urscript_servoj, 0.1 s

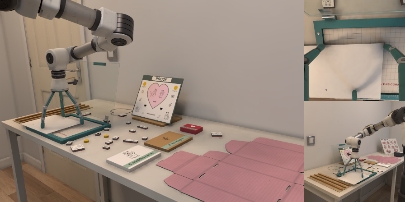R joints 48 63 -75 110 -116 73 38, 392 -248 25, 4 4 -100, -98 -18 -5, 175, tips 0 -96 199, 83 48 200, -83 49 200. Torso joints 497. Base. Camera -866 -535 394, 97 -10 -23, -11 -99 -4
servoj([0.8465, 1.1011, -1.3061, 1.9226, -2.0205, 1.2677, 0.6549])
rq_move(0)
set_thumb([0.000, -0.096, 0.199])
set_index([0.083, 0.048, 0.200])
set_middle([-0.083, 0.049, 0.200])
set_torso([0.497])
set_base([0.000, 0.000, 0.0000])

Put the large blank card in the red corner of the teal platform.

servoj([0.8469, 1.0975, -1.3131, 1.9342, -2.0514, 1.2734, 0.6618])
rq_move(15)
set_index([0.081, 0.045, 0.200])
set_middle([-0.077, 0.049, 0.201])
set_base([0.000, 0.000, 0.0002])
